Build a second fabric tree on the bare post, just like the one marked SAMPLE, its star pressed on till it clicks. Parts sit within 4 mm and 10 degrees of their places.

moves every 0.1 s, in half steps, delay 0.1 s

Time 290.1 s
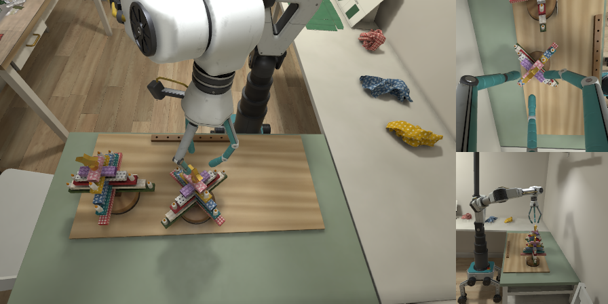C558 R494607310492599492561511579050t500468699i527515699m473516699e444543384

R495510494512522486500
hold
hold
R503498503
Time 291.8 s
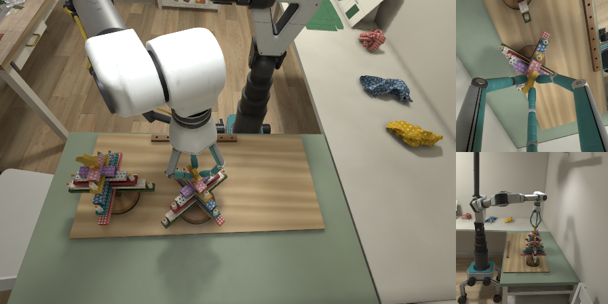C558 R494618309500600500574500568013t500485698i510506698m490506698e443549383

Ri506503502
hold
Rt500504500i495497500m504497500
hold
Rt500504500i495497499m504497500
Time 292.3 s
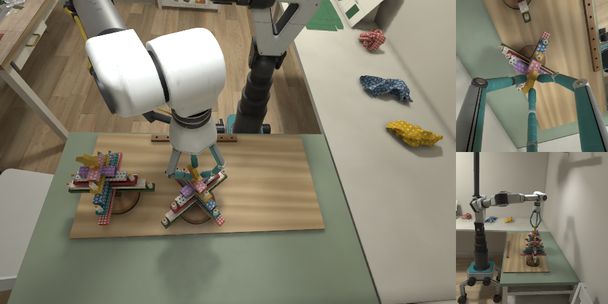C558 R494618309500600500574500568016t500485699i512507700m487507700e443549383

Rt500499500i495497500m505497500
Ri495497500m500500499
Ri495496500
Ri495496499m498501500
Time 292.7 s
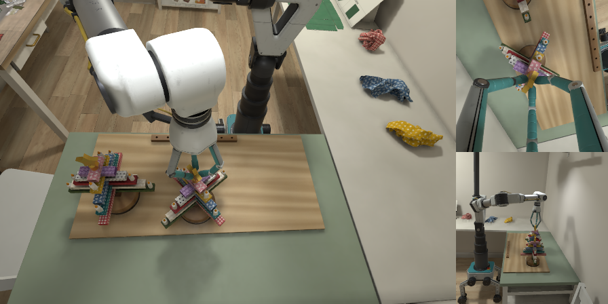C558 R494618309500600500574500568011t500484700i507505700m490506699e443549383

Rt500509497i490493495m511493496
Rt500526489i471482483m532481484
Rt500540480i457473469m545474470
R503498503500494500500t500543477i455471464m545473467
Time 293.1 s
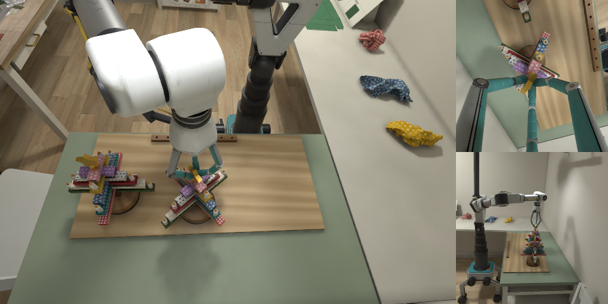C558 R494618309500600500574500568002t500487698i501504698m496504697e443549383

R503496503500480500500t500540480
R500496503500462500500
R500496503499440501500
R498498504499422501500e496506501
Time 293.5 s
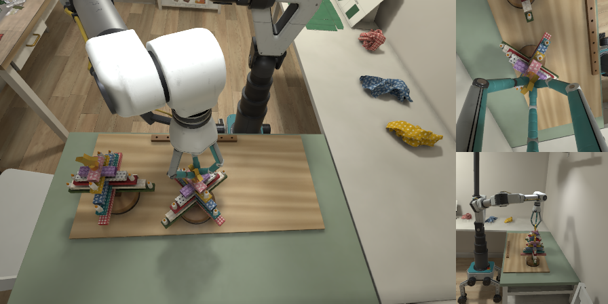C558 R494618309500600500564499577002t500489697i500505698m497505697e443549383

R500498503499408501500i456469465
R498498504500400500500
R499498501500396500500
R499498501500396500500
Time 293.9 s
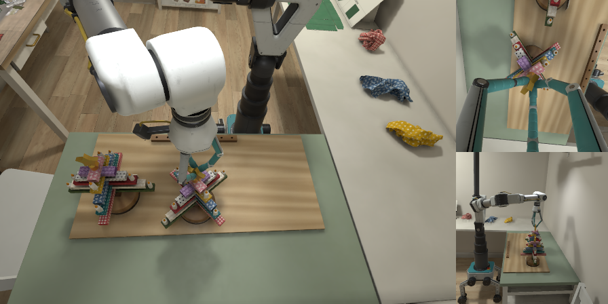C558 R493618310500600500519500598002t500489697i500505698m496504697e442550383

R499496501500394500500m545472468e497508500
R499496501500398500500
R499496501500404500500
R500498500500420500500
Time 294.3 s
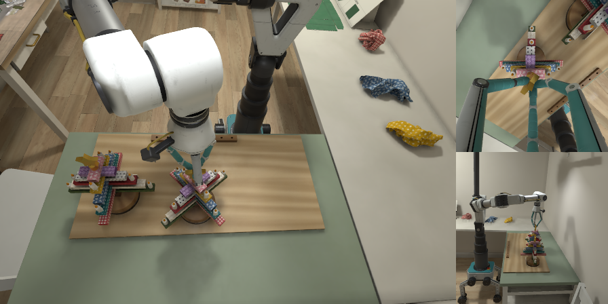C558 R492618310500600501461500592002t500489697i500505698m496504697e442551383

R501498501499436501500
R501498501497458500500
R503498503499476499500
hold
